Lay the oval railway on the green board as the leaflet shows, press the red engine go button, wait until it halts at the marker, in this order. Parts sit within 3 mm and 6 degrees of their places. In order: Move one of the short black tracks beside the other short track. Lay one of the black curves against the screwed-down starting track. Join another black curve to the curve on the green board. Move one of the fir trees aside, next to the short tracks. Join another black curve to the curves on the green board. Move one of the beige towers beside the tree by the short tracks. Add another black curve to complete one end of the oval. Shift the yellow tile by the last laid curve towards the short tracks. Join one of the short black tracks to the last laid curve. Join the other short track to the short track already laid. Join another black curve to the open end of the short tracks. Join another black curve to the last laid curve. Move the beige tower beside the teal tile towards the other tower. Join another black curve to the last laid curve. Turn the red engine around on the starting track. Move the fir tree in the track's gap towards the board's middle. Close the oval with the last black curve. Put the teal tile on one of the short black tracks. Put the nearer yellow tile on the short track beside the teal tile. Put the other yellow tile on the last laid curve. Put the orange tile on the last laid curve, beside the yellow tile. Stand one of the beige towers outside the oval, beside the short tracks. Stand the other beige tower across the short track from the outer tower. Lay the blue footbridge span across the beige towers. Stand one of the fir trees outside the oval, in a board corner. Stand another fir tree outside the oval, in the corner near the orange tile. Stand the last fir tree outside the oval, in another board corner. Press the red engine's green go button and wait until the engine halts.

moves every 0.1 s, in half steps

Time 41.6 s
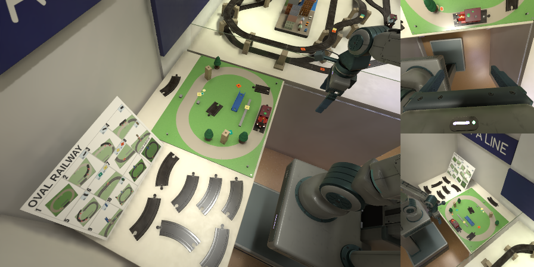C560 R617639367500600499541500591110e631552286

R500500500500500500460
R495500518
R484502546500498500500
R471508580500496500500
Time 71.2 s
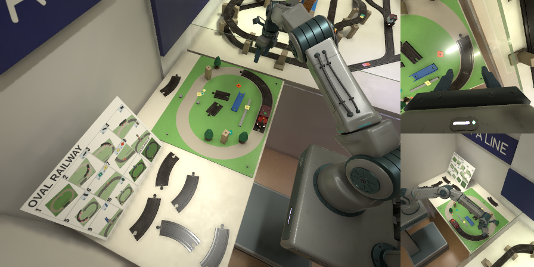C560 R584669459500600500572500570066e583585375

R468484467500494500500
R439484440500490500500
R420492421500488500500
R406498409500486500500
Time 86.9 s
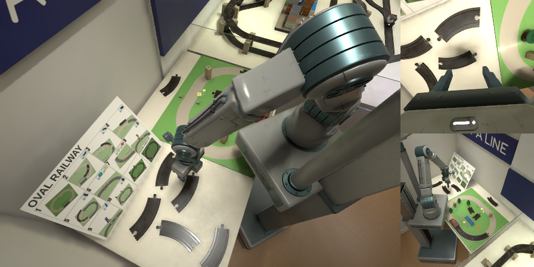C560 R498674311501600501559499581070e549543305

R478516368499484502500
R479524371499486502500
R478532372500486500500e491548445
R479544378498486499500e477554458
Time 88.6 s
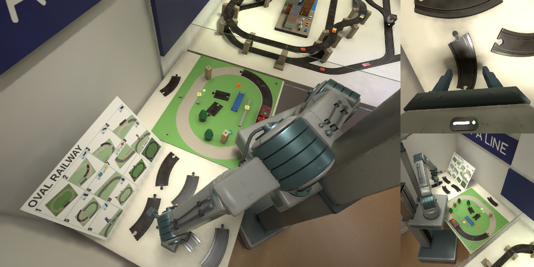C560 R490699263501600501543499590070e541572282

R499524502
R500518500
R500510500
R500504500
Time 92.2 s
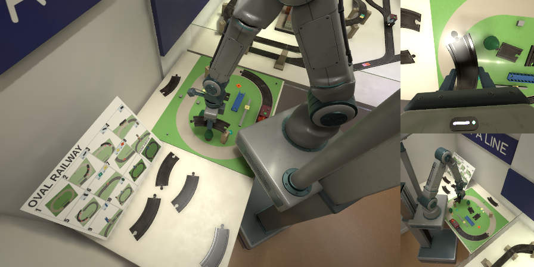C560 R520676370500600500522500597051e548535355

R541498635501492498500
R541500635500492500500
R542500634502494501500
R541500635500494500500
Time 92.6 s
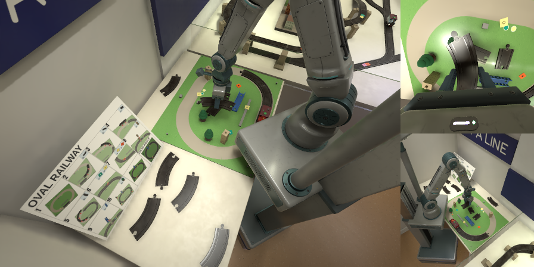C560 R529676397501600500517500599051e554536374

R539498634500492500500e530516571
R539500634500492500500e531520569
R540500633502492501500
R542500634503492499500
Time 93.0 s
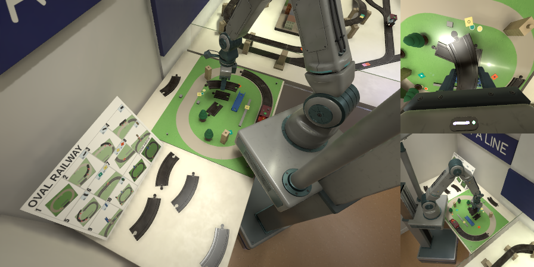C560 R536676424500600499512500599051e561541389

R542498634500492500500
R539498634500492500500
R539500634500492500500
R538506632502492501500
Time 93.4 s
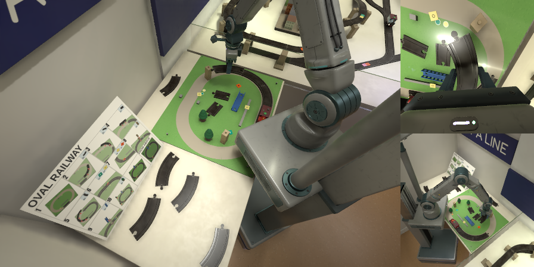C560 R544676451501600499506501600051e568548403

R536528624502494501500
R533554608500494500500
R524580574
R511590538
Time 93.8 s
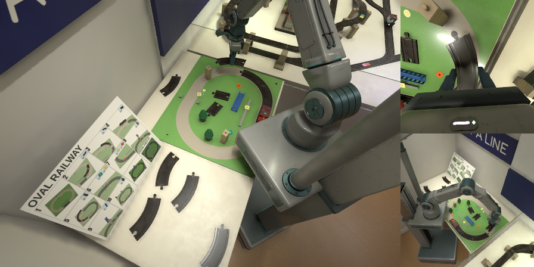C560 R551686472501600498501502600051e572562417

R502582510
R499562502
R500534500
R500512500
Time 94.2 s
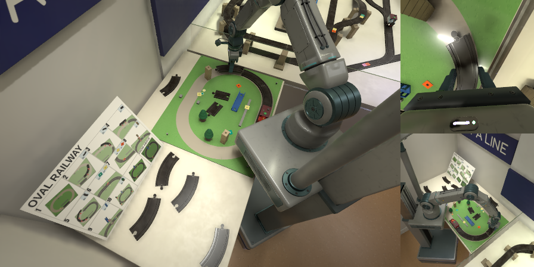C560 R551699474500600499501501600051e571572422

hold
hold
R498504499500498500500
R496508500
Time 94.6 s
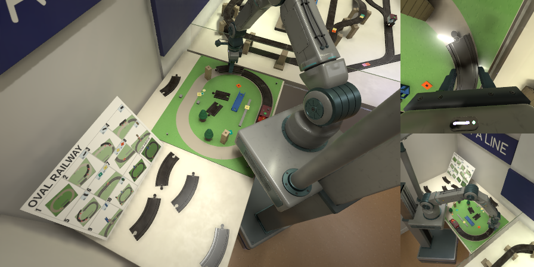C560 R551700474500600499501501600051e571572423

R496510500
R497508501
R500508500
R501508498
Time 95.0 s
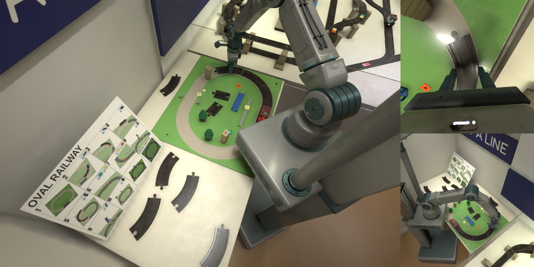C560 R551701474500600499501501600051e571573423

R501508498
R503506499
hold
R502502501499500502500
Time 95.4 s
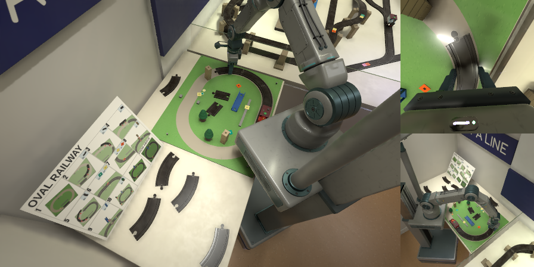C560 R551702474500600499501501600051e571574423

hold
hold
hold
R499502497500500500515
hold
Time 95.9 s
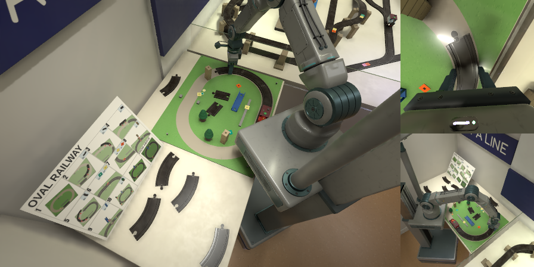C560 R551702474500600499501501600053e571574424

hold
hold
hold
hold
R500472500
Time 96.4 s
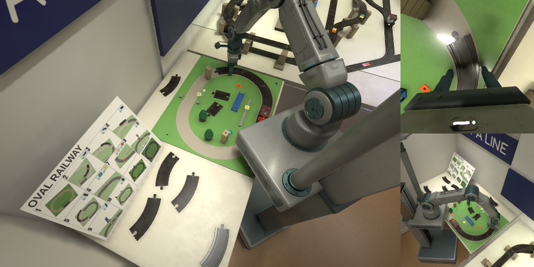C560 R551702474500600499501501600066e571574424

R496442500500504500500
R483406493502514501500
R465392481500528500500e477426445
R441396471500548500500
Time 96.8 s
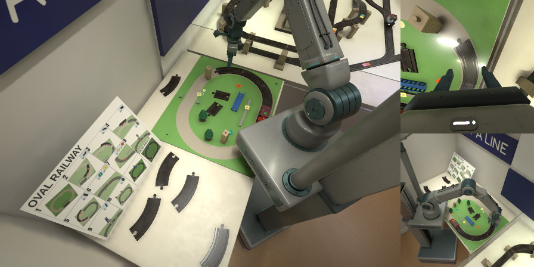C560 R548686472500600500510500599066e570563417

R423418461500564500500
R414452458498572499500
R413480455498572499500
R418500458498566499500
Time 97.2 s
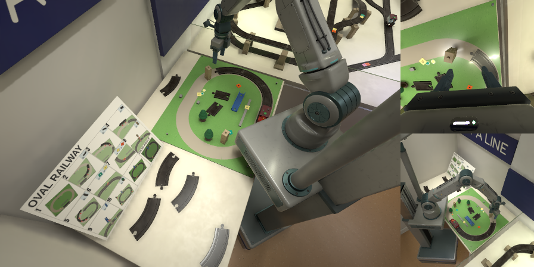C560 R529675463500600500559500581066e558556405

R429508464500558500500
R448512474500544500500
R467516482500528500500
R482512491500514500500
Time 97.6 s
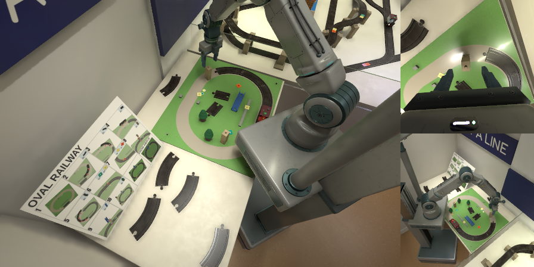C560 R519677458501600500579500561066e549559400

R495506497
hold
hold
hold
R500510500500500500480
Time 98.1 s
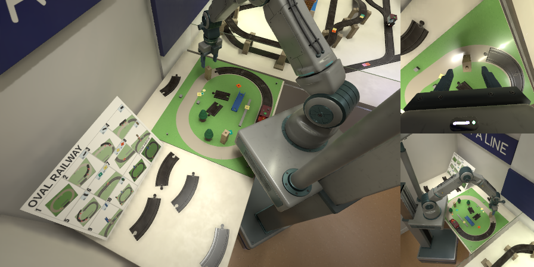C560 R519678458500600500580500561066e548559400

R500524500500502500500
R500538500
R500544500
R500544500
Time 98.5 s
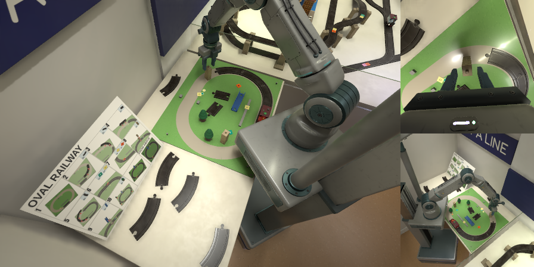C560 R519684458501600500580500560046e546563402

R500540500
R500530500
R500522500
R500514500
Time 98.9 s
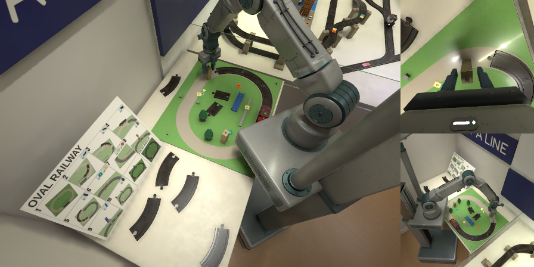C560 R519691458501600500580500560046e545567404

R500508500
hold
hold
R500500500500500500468
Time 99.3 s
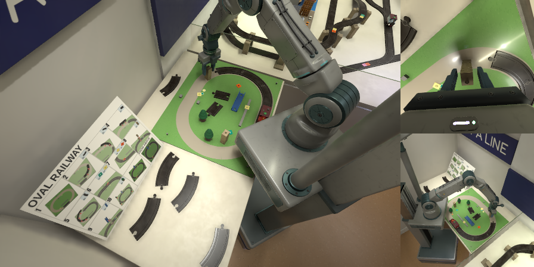C560 R519692458501600500580500560046e545568404

hold
hold
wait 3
R499478493
R497456480
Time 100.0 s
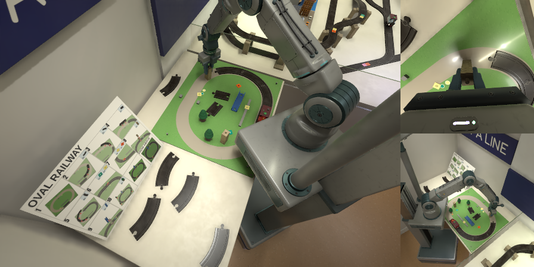C560 R519691458501600500580500560023e545567404

R490444451
R482452420
R474466395
R474476384e481454426
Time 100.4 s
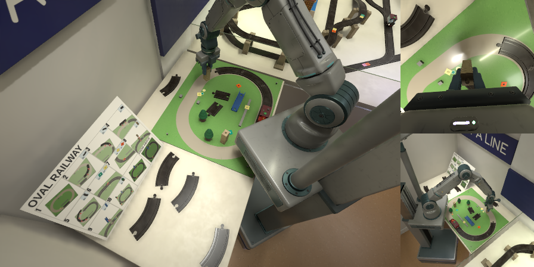C560 R516681444500600500580500560023e545556393

R474488379
R474494379
R473500381498498499500
R475504387
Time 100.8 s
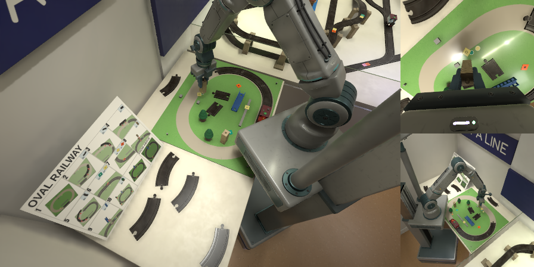C560 R511680419501600500580499560023e541549379

R476512401
R483522418
R488530446
R493532471
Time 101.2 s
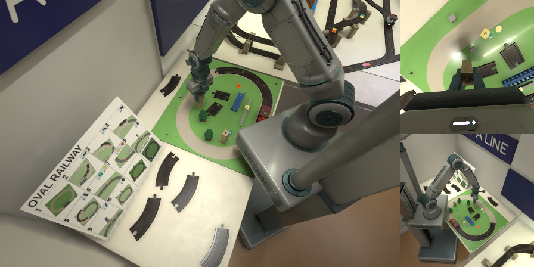C560 R507683403501600500580499561023e537549371

R497522489
hold
hold
hold
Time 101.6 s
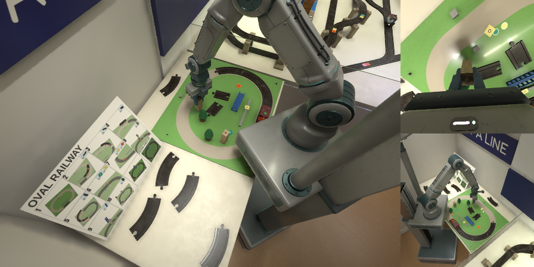C560 R506686401501600500580500561023e536550371

hold
R501512498
R501524498
R501526498
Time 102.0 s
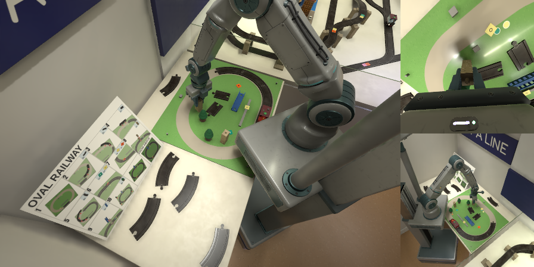C560 R507689401501600500580499561023e535552372

R500518500
R500512500
R500508500
R500504500
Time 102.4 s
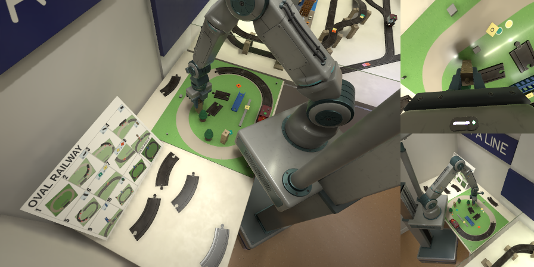C560 R507692401501600500580499561023e534554373

hold
hold
R500500500500500500537
hold
hold
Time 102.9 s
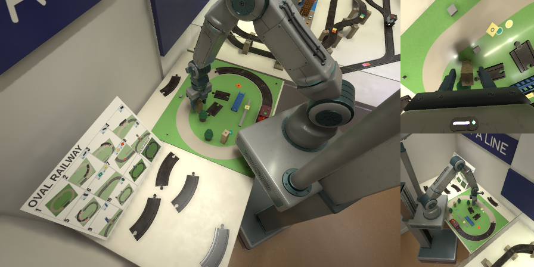C560 R507692401501600500580499561060e534554373

hold
hold
hold
R502472501
R498444504500504500500
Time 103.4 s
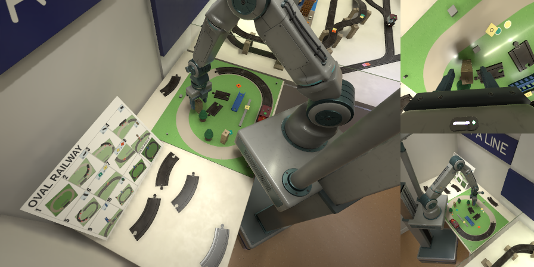C560 R506689401501600500580500560060e534553373

R481436524500518500500
R459450551500538500500
R433474578498556499500
R420490593498570499500
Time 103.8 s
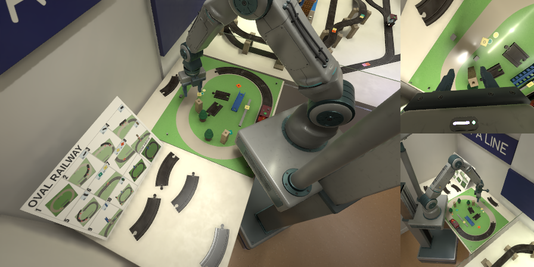C560 R497680412501600499594499535060e534551370

R415502600500576500500
R414508601502576501500
R415522600501574503500
R418538597499572502500
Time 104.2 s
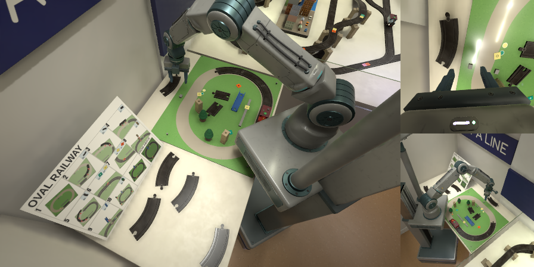C560 R480682432501600499598499483060e524569375

R430558583499562502500
R446568562500548500500
R468568538502528501500
R485558519501512503500
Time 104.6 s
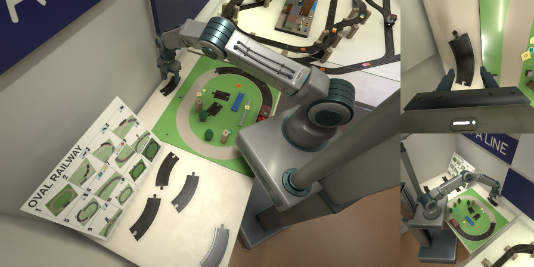C560 R470695443501600499589498455060e519592384

R496534507501504503500
hold
R500500500
hold
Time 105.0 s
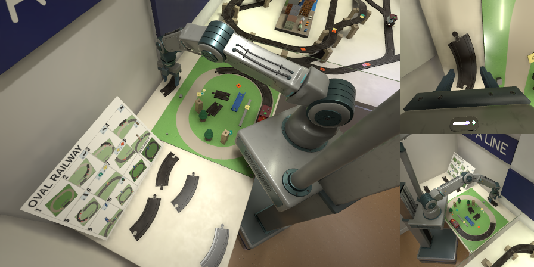C560 R470698444500600499589499454060e519595386

hold
hold
R498510499
R497520501501500498500
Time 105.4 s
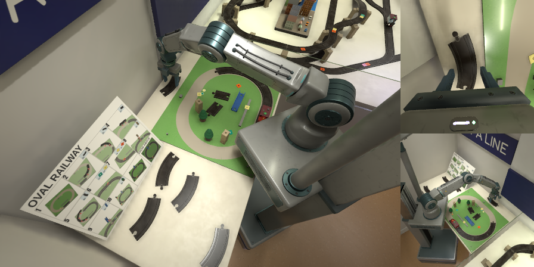C560 R470699444500600499589499454060e519596386

R499526502
R500522500
R500514500
R500510500
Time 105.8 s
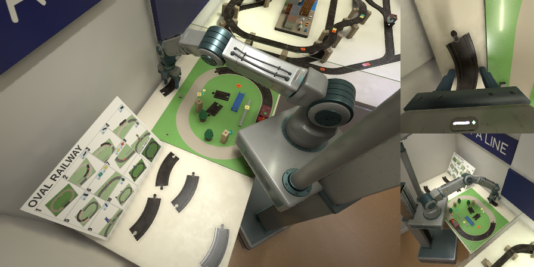C560 R469703444501600499589499454060e518600386

hold
hold
hold
R500500500500500500482
hold
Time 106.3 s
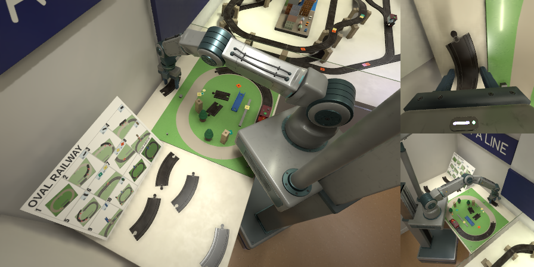C560 R469704444501600499589499454052e518600387

hold
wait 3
R506476501500492500500e498482492
R512456504500482500500
R523448508500462500500
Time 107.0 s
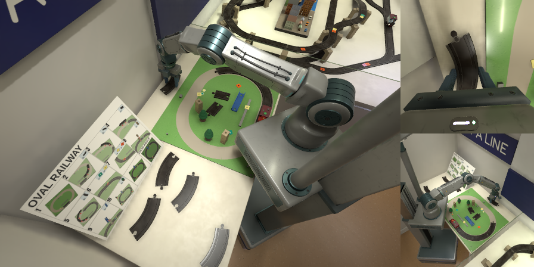C560 R470700444501600499591499459051e518597385

R536460513500444500500
R542470516500432500500
R542476516500430500500
R543484514500428500500
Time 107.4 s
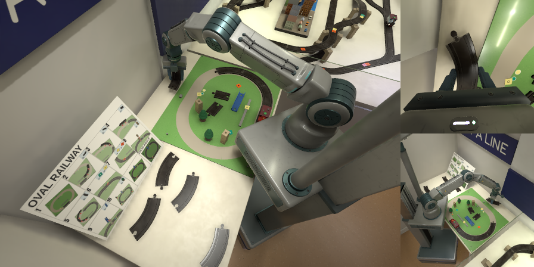C560 R477693446501600500600499495051e523586388

R543486516500428500500
R543488516500428500500
R543490516501430498500
R543496514501430498500
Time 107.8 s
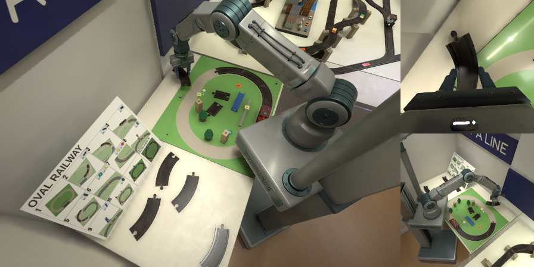C560 R486691450501600500587499549051e528579393

R543496514500428500500
R543498514498428499500
R543498516500428500500
R543502514500428500500
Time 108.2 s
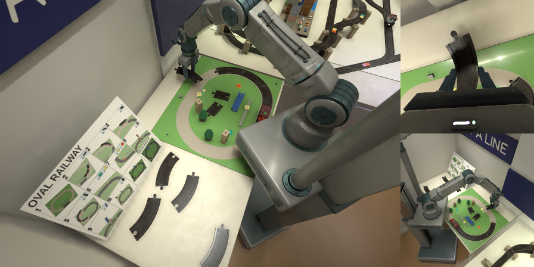C560 R494690452501600500558500582051e535575399

R543500514500428500500
R544502515500430500500e533488527
R543506516500430500500e535490528
R542508516500428500500e537492529
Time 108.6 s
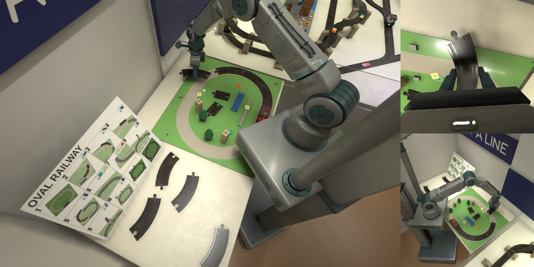C560 R504691456501600500505500600051e542572405

R543508514500428500500e540494531
R543510514500430500500e540498531
R543514514500432500500e540500531
R538518514500436500500e534504530
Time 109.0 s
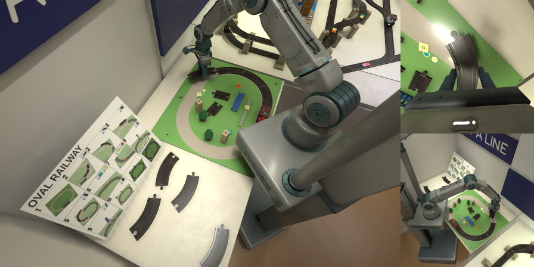C560 R512693459501600500457500590051e550571411

R533522511500446500500e529510527
R523526508500460500500e520516522
R515530506500474500500e511520517
R507520504e503514511
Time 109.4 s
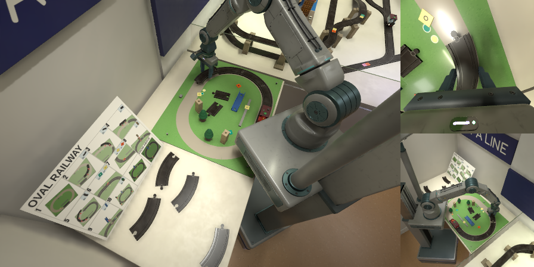C560 R517698460501600500432501573051e555574415

R502508501500496500500e500506504
hold
hold
hold
R500502500
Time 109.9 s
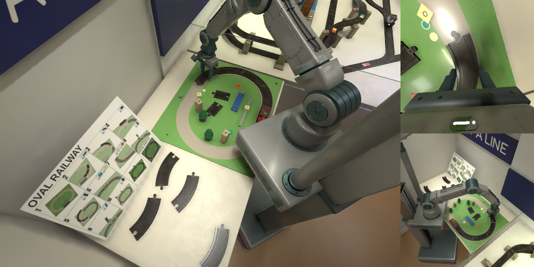C560 R517699460501600500430501572051e555575416

R499506502500498500500
R499508502
R501506503
R502508501
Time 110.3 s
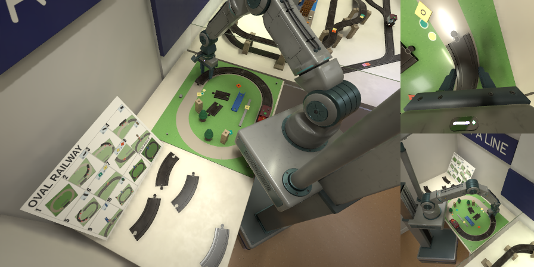C560 R517701461501600500430501571051e555576416

R501510498
R501510498499500502500
R500506500499502502500
R502502501
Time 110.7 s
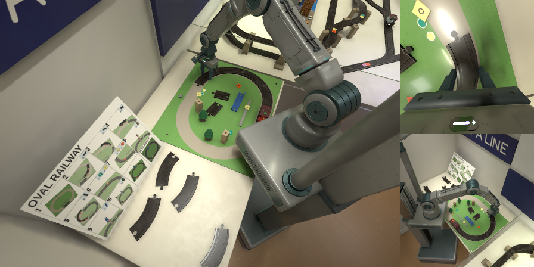C560 R517702461500600500430500572051e555577417

hold
hold
R500502500499500502515
hold
hold
